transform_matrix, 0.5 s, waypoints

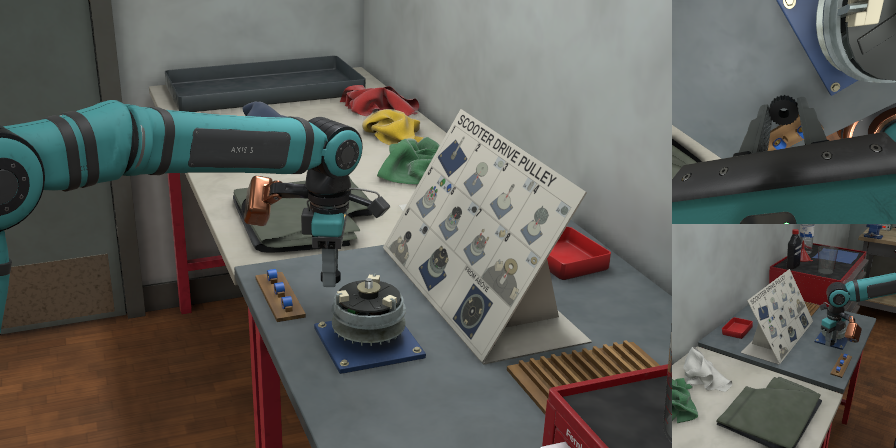R 768 59 66, 0 0 -100, -66 -75 1, 33. Base. Camera -26 -1053 786, 53 74 -42, 81 -59 -1
matrix: 0.751 -0.660 -0.005 0.768 -0.660 -0.751 -0.004 0.059 -0.001 0.006 -1.000 0.066; gripper: 0.033
base: 0.000 0.000 0.000

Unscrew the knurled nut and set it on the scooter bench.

matrix: 0.723 -0.691 -0.002 0.770 -0.691 -0.723 0.005 0.068 -0.005 -0.002 -1.000 0.017; gripper: 0.000
